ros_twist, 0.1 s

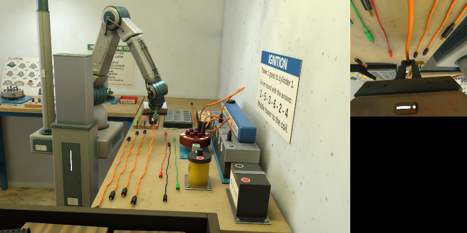R 55 -298 86, 57 17 -80, -28 96 0, 14. Base. Camera -1422 -523 512, 96 8 -26, 9 -99 4

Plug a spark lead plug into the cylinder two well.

twist: {linear: {x: 0.091, y: -0.085, z: 0.119}, angular: {x: -0.21, y: 0.55, z: 0.43}}
gripper: {position: 0.000}
cmd_vel: {linear: {x: 0.000, y: 0.000}, angular: {z: 0.00}}
